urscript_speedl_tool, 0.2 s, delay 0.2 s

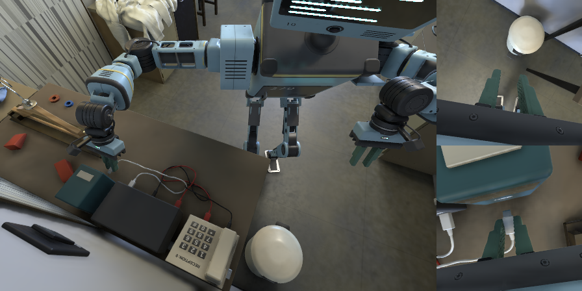R -376 626 293, -14 94 -32, -92 0 39, 15. L 410 535 261, -3 94 -33, -99 0 11, 27. Base. Camera 669, -1 86 51, 100 1 0

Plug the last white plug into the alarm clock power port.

speedl(in_tool([0.028, 0.001, 0.010, 0.00, 0.00, 0.00]), a=5) # right
rq_move(255) # right
speedl(in_tool([0.000, 0.000, 0.000, 0.00, 0.00, 0.00]), a=5) # left
rq_move(193) # left
set_base([0.000, 0.000, 0.00])
